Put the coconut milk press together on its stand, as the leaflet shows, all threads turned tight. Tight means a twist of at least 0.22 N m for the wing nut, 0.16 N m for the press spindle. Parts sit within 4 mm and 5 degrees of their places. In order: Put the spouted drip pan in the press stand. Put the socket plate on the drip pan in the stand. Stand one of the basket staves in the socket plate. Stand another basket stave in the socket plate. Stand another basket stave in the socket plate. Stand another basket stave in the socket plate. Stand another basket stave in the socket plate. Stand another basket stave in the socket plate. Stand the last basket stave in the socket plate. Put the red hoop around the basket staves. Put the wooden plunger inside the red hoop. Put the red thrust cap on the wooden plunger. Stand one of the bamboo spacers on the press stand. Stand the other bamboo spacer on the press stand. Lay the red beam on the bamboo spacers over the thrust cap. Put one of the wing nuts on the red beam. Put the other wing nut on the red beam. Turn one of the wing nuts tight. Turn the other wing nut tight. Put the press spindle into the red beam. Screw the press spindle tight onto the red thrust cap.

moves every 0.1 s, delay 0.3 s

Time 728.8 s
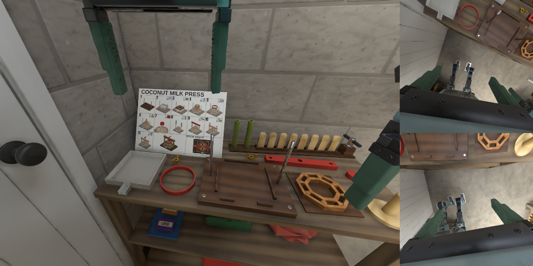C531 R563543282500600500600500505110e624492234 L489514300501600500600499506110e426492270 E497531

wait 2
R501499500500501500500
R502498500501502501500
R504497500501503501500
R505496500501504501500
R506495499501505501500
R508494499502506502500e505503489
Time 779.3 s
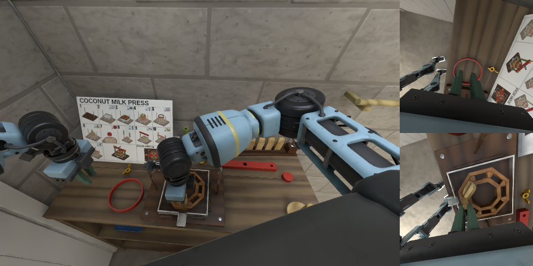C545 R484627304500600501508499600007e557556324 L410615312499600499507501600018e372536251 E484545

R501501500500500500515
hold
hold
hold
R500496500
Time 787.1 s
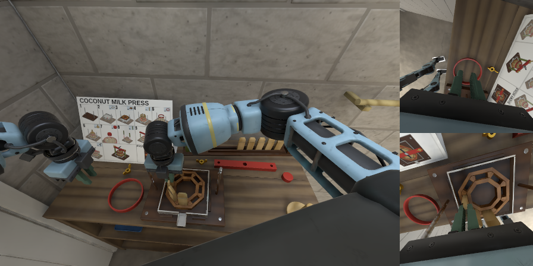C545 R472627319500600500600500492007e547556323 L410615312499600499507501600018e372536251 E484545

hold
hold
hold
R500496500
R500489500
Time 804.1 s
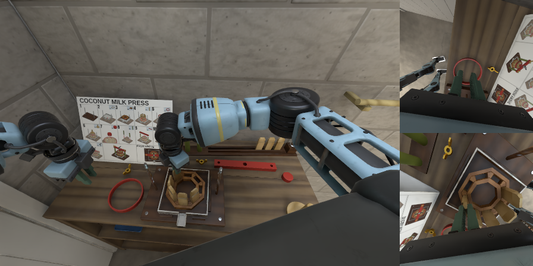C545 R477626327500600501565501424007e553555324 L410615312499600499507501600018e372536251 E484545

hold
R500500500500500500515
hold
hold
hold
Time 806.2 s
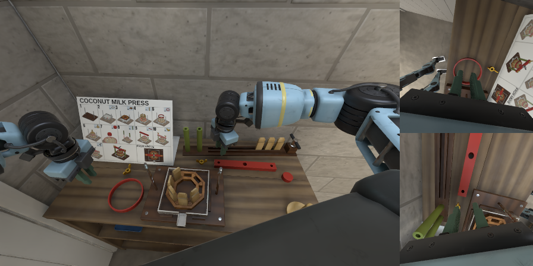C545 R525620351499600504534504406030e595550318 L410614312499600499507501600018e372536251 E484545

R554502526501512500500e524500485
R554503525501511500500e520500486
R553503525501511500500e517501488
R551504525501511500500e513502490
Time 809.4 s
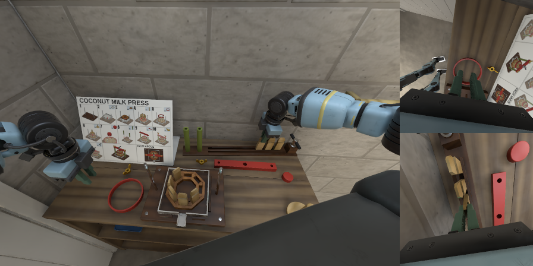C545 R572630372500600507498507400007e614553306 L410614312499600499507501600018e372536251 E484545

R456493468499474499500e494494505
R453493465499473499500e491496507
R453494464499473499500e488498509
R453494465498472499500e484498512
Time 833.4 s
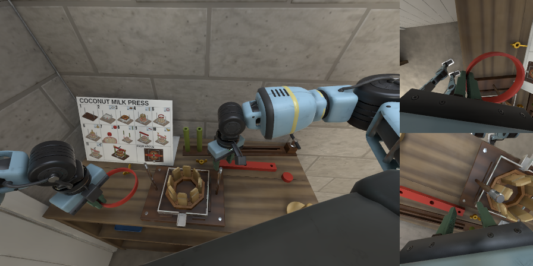C545 R526619331501600501412501453048e603545314 L427618291499600500539500592006e370536248 E484545

R557501480499513500500 L549497479498502501500e532498541
R554500474500514499500 L552496498498502501500e543498547
R551502467500513499500 L549497519e545500542
R547501462500512500500 L543496535499501500500e542501534
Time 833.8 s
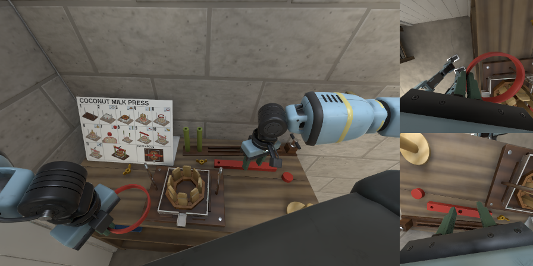C545 R553620328500600500404500472048e625545296 L445615275498600497541504591006e379534260 E484545

R545500459500513500500 L537496544499501500500e540502528
R543503459500512500500 L533498546499501500500e537503523
R540509462500511500500 L531498545500502500500
R533516468499509500500 L526501539
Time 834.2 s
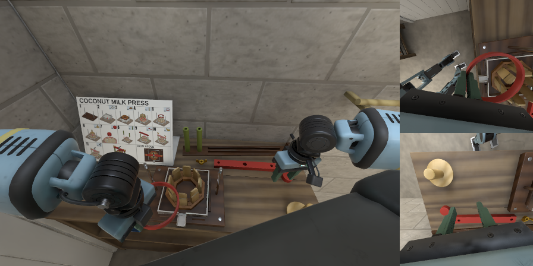C545 R578620311501600501400501494048e641548269 L467613287496600493543508590006e398535276 E484545

R518520482499505500500 L516509525
R506519494500502499500 L506513512
R501511500 L501509505
R500503500
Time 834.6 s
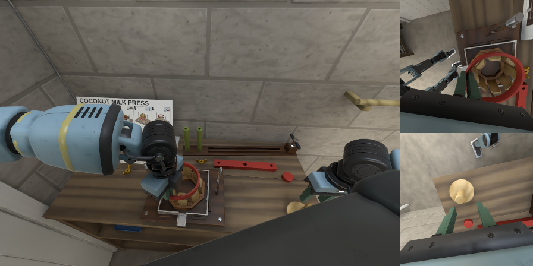C545 R592626298501600500400501506048e645549247 L478615302495600492544510589006e411538284 E484545

hold
hold
R500501500
R500503500
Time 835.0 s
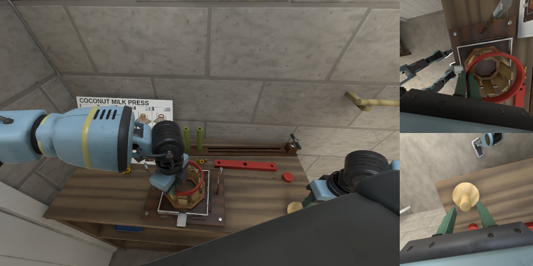C545 R592629298502600500400502507048e646549248 L479617303496600492544509589006e412539284 E484545

R500505500 L500500500501500499500
R501505500500501500500 L500501500
R501505500 L500501500
R501506500 L501501500501500499500
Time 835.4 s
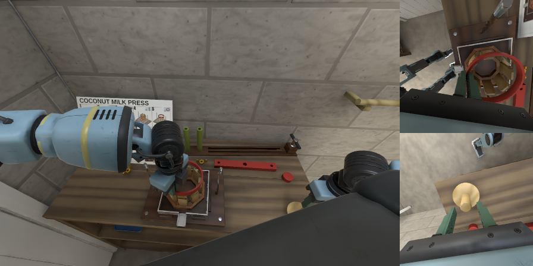C545 R592630297502600500400502507048e646549248 L479617303496600492544509589006e412539284 E484545

R500506500
R500506500 L500501500
R500505500 L500501500501500500500
R500505500
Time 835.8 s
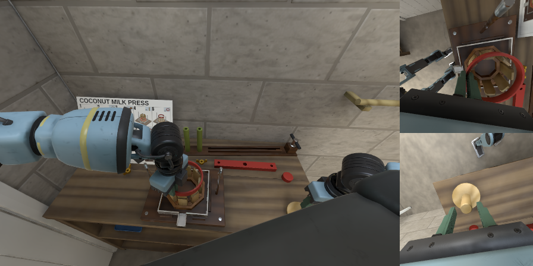C545 R593633298502600500400502508048e645549250 L479618303497600493544508589006e411540284 E484545

R500506500 L501500500
R500506499 L501501500501500499500
R500505500
R500504500 L500501500
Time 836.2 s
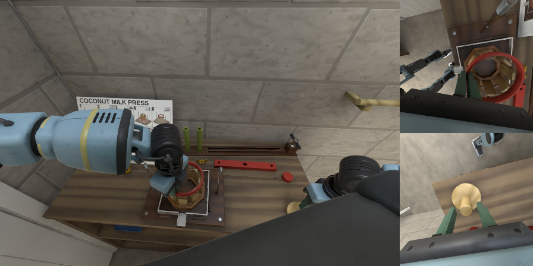C545 R593635298502600500400502508048e645549251 L479619303497600493544507589006e411540284 E484545

L500503500501500500500
L500504500
L500504500
L500504500
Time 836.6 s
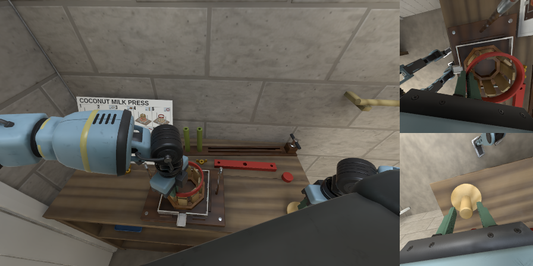C545 R593637298502600501400502508048e645549252 L479620303497600494544506589006e411541284 E484545

L500504500
L500503500
hold
hold
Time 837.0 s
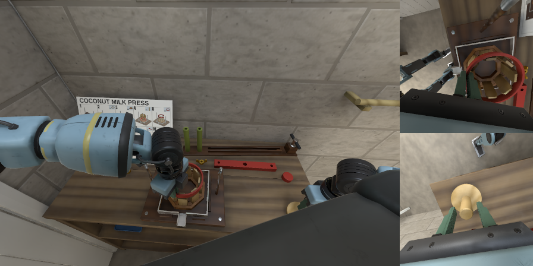C545 R593637298502600501400502508048e645549252 L479622303497600494544506589006e412542284 E484545

R500500500499500500460
R500500500499500500460
R500500500500500500460
R500500500501500500466
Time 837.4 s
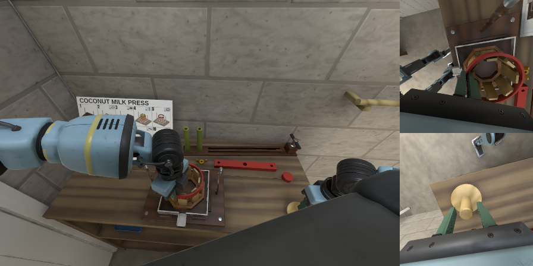C545 R593637297502600500400502508048e645549252 L479623303497600494544506589006e412542284 E484545

hold
hold
hold
hold
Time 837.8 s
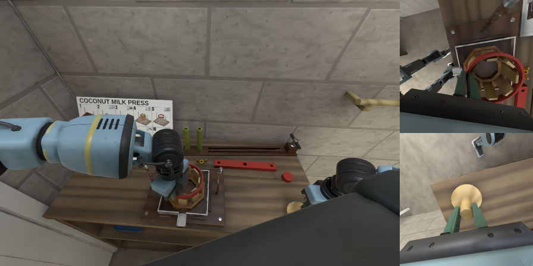C545 R593637298502600500400502508027e645549252 L479623303497600494544506589006e412542284 E484545

L500500500500500500513
hold
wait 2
R500498500 L500498500
R500492501e501503493 L499491500
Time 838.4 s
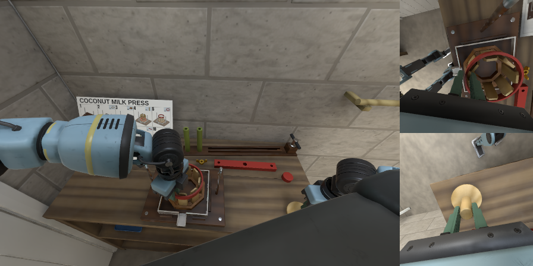C545 R593637298502600500400502508027e645549252 L479622303497600494544506589019e412542284 E484545

R500483501 L494486500
R498472503 L478488501
R494463508 L460492501501500499500
R487459520 L446498501e455493475
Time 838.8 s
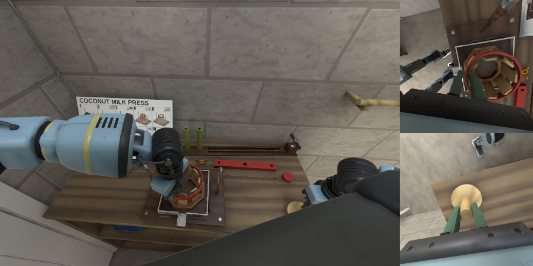C545 R593635298502600500400502508027e645549249 L478620303497600494544506589019e410540283 E484545

R480462532 L439502501e454495471
R475473542 L437503504501500500500e456498468
R471484548 L438503507e459501466
R469490550500500500500 L439503511501500499500e467501468
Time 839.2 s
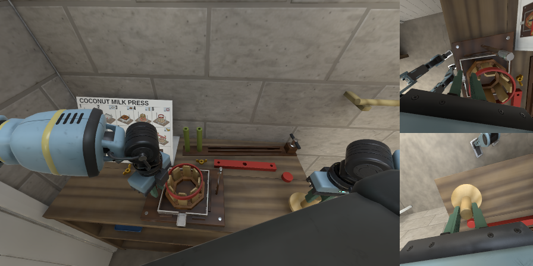C545 R589619304501600501400501508027e645549256 L460618304498600496544505589019e393538274 E484545

R468494550 L439504516
R467494549 L440504521501500500500
R465493548e467490549 L442503525
R461493544e463489546 L445503529501500500500
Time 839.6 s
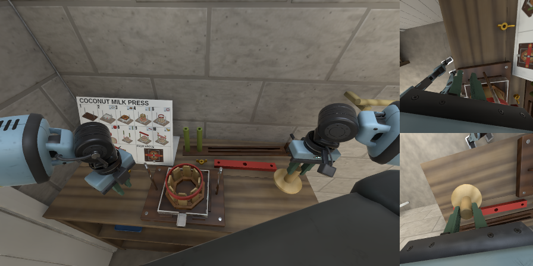C545 R575612324501600500400501508027e635546282 L433619307499600497544503590019e378538259 E484545

R456492538 L447504532
R450491527 L449510531501500500500
R446490516 L456516527502500500500
R444491502e460493527 L473521517
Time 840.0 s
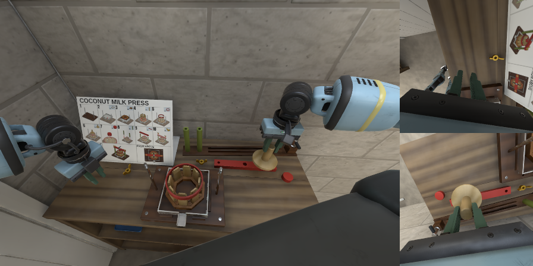C545 R558609344501600500400501508027e619542303 L407620318500600498544502590019e374541255 E484545

R443491490e462492522 L488521508
R445491480e464492518 L497513503
R448492473e465494515
R451493468e465495513
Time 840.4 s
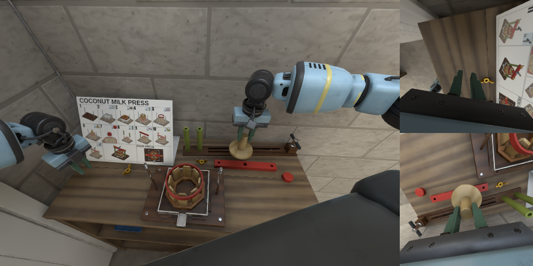C545 R534605348501600500400501508027e601539315 L391628328500600499544500590019e376547257 E484545

R452494466e463495512
R452493465e461493510
R452493466e458493508
R454494467500499501500
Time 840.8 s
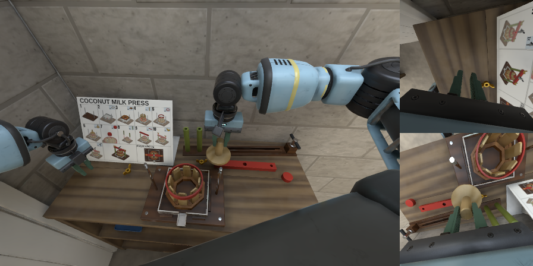C545 R509601334501600500400501508027e584537321 L391630328500600500544500590019e376548258 E484545

R459498470
R473505480
R487512490
R496510497
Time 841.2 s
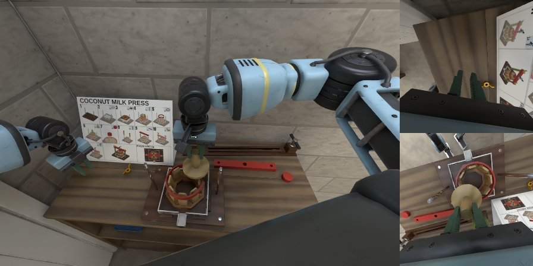C545 R491599321500600500400500507027e566535324 L391630328500600500544500590019e376548258 E484545

R499503500500500500500
hold
hold
R500503499
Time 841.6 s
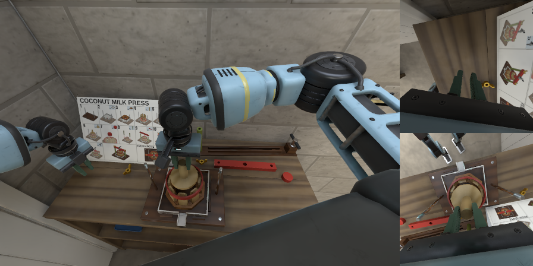C545 R485603317500600500400500507027e562537324 L391630328499600500544500590019e376548258 E484545

R501506499
R501508499
R500510499
R500516499e497505501
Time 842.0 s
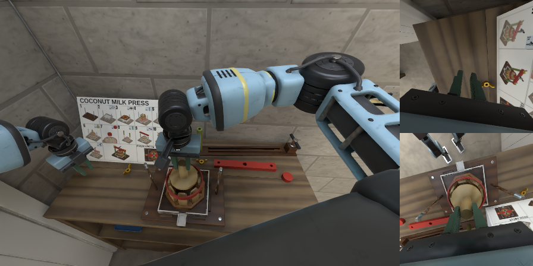C545 R485604317500600500400500507027e562538324 L391630328500600500544500590019e376548258 E484545

R500521500
R500524500
R500525500
R501524500
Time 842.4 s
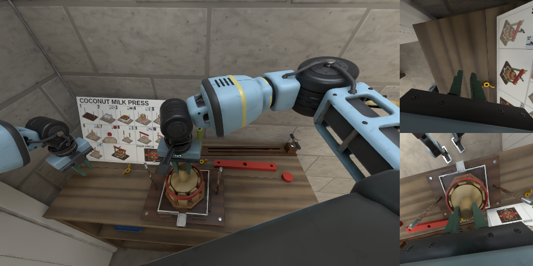C545 R485611316500600500400500507027e561540324 L391630328500600500544500590019e376548258 E484545

R500519500 L500501500
R500513500
R500508500
R500504500
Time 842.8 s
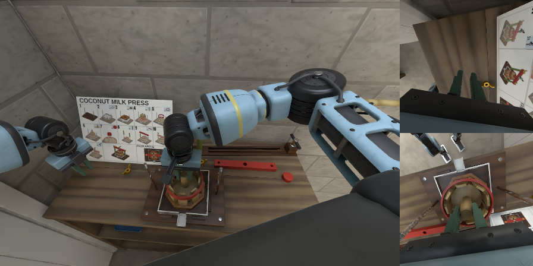C545 R485621316500600500400500507027e560546325 L391630328499600500544500590019e376548258 E484545

hold
hold
R500500500
hold
hold
